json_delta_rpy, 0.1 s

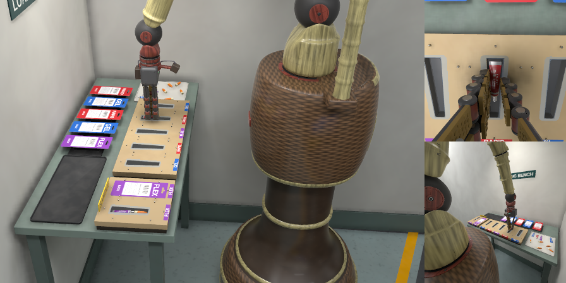R 523 -31 51, 0 0 -100, 1 -100 0, 14. Camera 339 1397 871, -1 -84 -54, -100 -1 3

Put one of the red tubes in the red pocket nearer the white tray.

{"arm": {"grip": 0.22}}
